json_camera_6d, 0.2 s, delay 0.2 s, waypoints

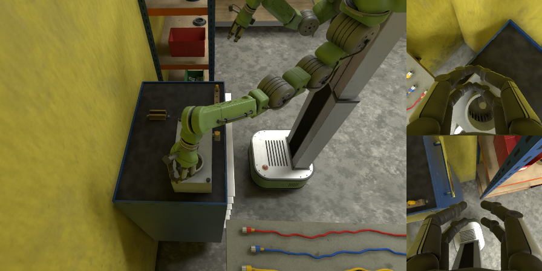R 156 -519 1232, -36 43 83, 23 -82 53, 24, tips 18 -20 147, 18 20 147, -18 20 146, -18 -20 147. L -90 141 831, -28 73 62, -64 -62 45, 0, tips 18 6 146, 18 -7 147, -18 -9 147, -18 3 146. Base. Camera 926, -3 -55 -83
{"right": {"position": [0.156, -0.519, 1.232], "rotation": [-0.904, -0.377, -0.200, 0.226, -0.820, 0.527], "gripper": 0.024, "thumb": [0.018, -0.020, 0.147], "index": [0.018, 0.020, 0.147], "middle": [-0.018, 0.020, 0.146], "ring": [-0.018, -0.020, 0.147]}, "left": {"position": [-0.090, 0.141, 0.831], "rotation": [-0.711, 0.270, -0.650, -0.643, -0.623, 0.445], "gripper": 0.000, "thumb": [0.018, 0.006, 0.146], "index": [0.018, -0.007, 0.147], "middle": [-0.018, -0.009, 0.147], "ring": [-0.018, 0.003, 0.146]}, "base": [0.000, 0.000, 0.000]}

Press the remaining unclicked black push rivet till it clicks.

{"right": {"position": [0.156, -0.518, 1.231], "rotation": [-0.903, -0.379, -0.200, 0.226, -0.818, 0.529], "gripper": 0.023, "thumb": [0.018, -0.020, 0.147], "index": [0.018, 0.020, 0.147], "middle": [-0.018, 0.020, 0.147], "ring": [-0.018, -0.020, 0.147]}, "left": {"position": [-0.121, 0.149, 0.844], "rotation": [-0.675, 0.293, -0.676, -0.683, -0.596, 0.423], "gripper": 0.000, "thumb": [0.018, 0.003, 0.145], "index": [0.018, -0.002, 0.144], "middle": [-0.018, -0.004, 0.145], "ring": [-0.018, 0.000, 0.144]}, "base": [0.000, 0.000, 0.001]}
